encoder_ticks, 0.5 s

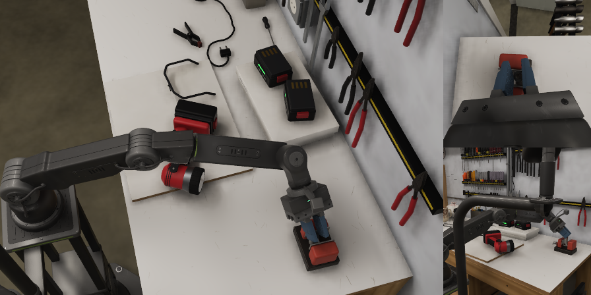R joints 12 64 40 -52 64 -94, 632 -300 111, 14 -75 -64, -98 -18 0, 17. Camera 291 -724 1187, 15 54 -83, 97 -26 0
2187,2782,2498,1458,2775,982,17

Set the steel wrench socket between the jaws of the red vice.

2188,2790,2536,1439,2746,1023,28
